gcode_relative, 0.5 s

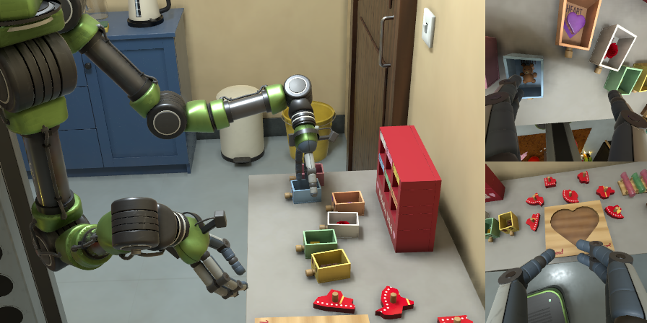R 385 -392 201, 63 -14 -76, -21 -98 0, 32, tips 0 -25 145, 12 24 146, -12 24 146. L 632 67 85, -1 -26 -97, -5 -96 26, 126, tips 0 75 145, 12 -74 147, -12 -74 147. Base. Camera 309 -1229 920, 10 86 -50, 99 -15 -6

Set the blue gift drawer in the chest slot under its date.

T1 G91 G1 X0.0 Y0.0 Z0.0 A0.0 B0.0 C0.0 S32.2
T2 G91 G1 X-1.4 Y3.3 Z0.6
